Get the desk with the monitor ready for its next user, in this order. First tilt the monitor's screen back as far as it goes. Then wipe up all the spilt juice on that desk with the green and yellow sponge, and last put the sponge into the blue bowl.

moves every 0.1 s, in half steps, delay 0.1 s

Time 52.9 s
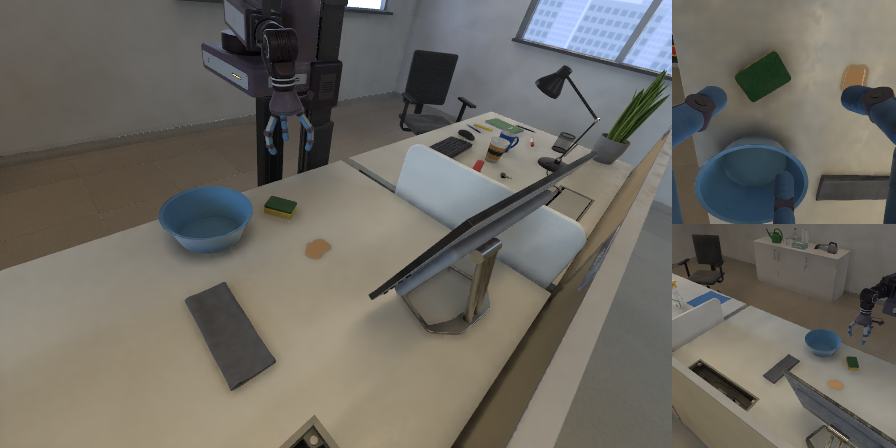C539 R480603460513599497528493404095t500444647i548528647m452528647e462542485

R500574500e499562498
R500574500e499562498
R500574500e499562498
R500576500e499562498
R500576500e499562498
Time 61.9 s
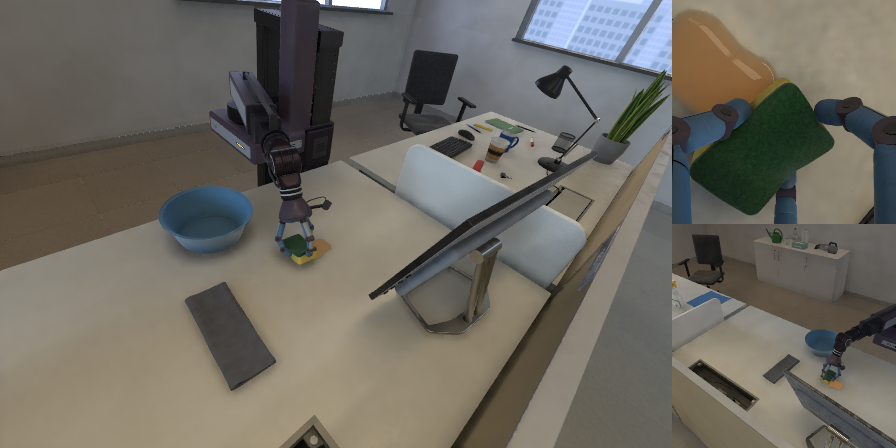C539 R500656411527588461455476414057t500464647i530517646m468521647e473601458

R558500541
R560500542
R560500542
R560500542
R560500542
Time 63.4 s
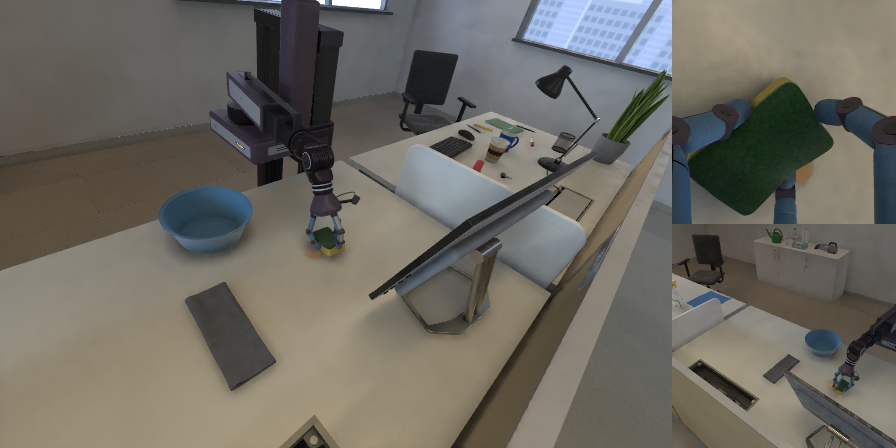C539 R516656419527588462454477414057t500464647i530517646m468520647e486601464

R440500458
R439500456
R439500456
R440500458
R443500461
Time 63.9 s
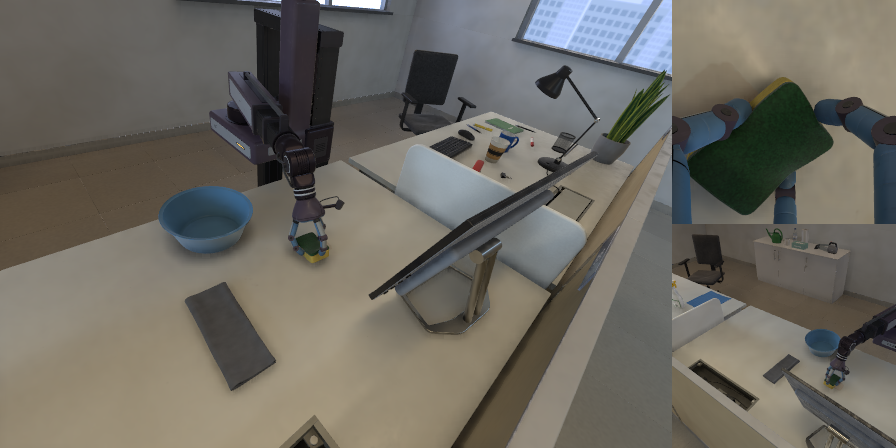C539 R504656411527588462455477414057t500464647i530517646m468520647e477601457

R449500464
R465500475
R480500485
hold
hold
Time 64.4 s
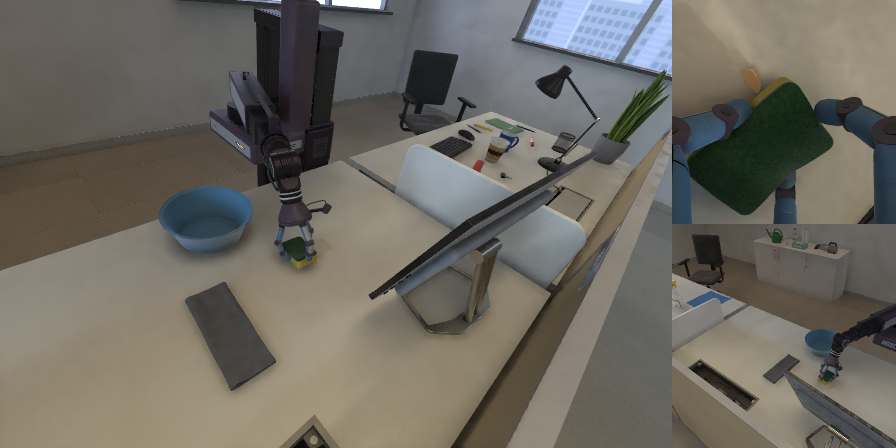C539 R497656406527588462455477414056t500464647i530517646m468520647e471601453

hold
R516500492500500500500
R535500485
R551502495
R559502511
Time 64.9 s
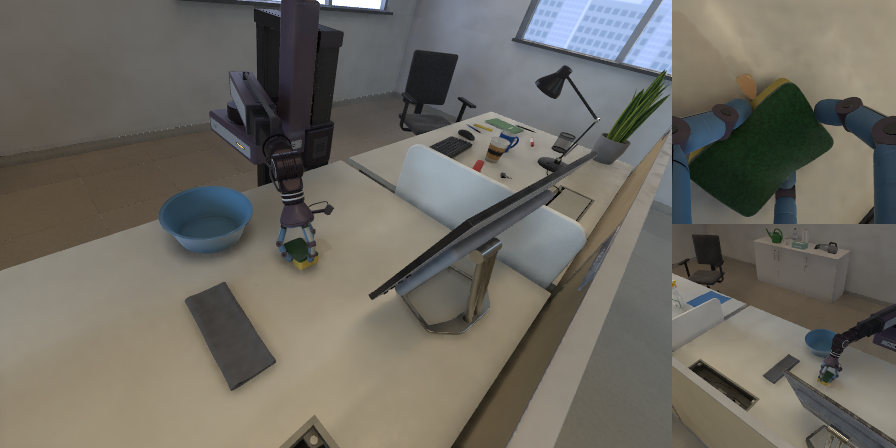C539 R501656405527589462455477414057t500464647i530517646m468521647e475601451

R561500530500500500500
R563498538
R562498541
R560498542
R560500542
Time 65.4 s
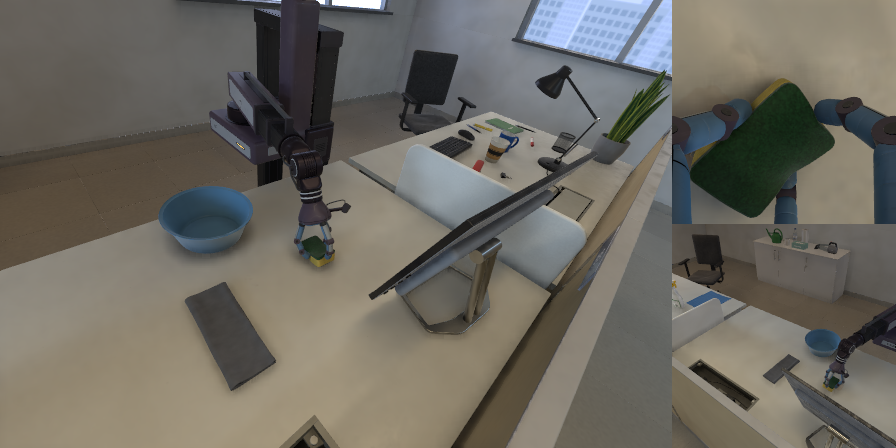C539 R513656412526589462455477414056t500464647i530517646m468521647e485601457

R561500544
R560500542
R557500544
R541500547
R517500545500500500500
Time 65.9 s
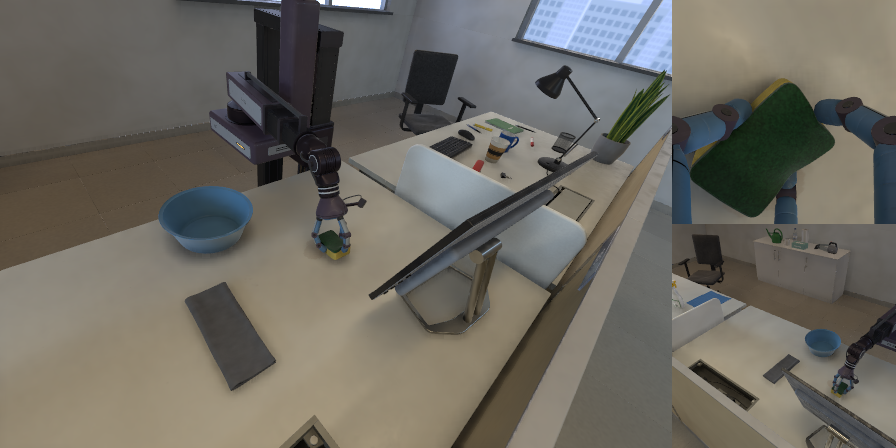C539 R524656420526589462455477414056t500464647i530517646m468521647e494601464

R488500526
R462500500
R447500477
R441500464
R440500458
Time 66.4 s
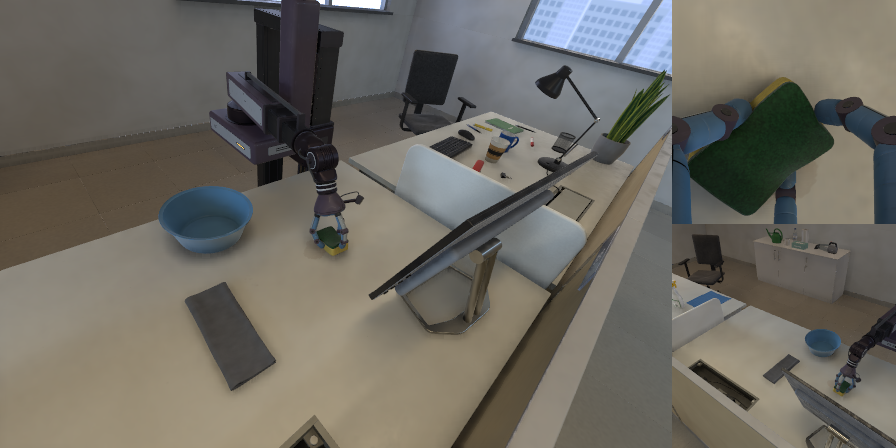C539 R518656421526589462455477414057t500464647i530517646m468521647e489601465

R439500456
R439500456
R437500457
R440500458
R440500458
